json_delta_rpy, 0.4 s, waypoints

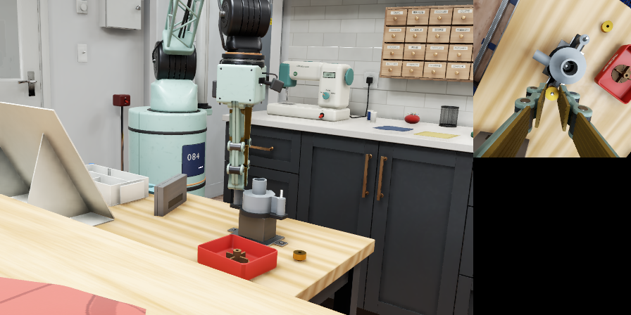R 693 -493 946, 0 0 -100, 39 -92 0, 23. Camera 1314 -1351 1196, -58 79 -19, 80 60 4

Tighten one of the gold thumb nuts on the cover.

{"arm": {"position": {"x": 1.6, "y": 0.4, "z": 0.0}, "rotation": {"roll": 0.0, "pitch": -0.2, "yaw": -32.4}, "grip": 0.00}}
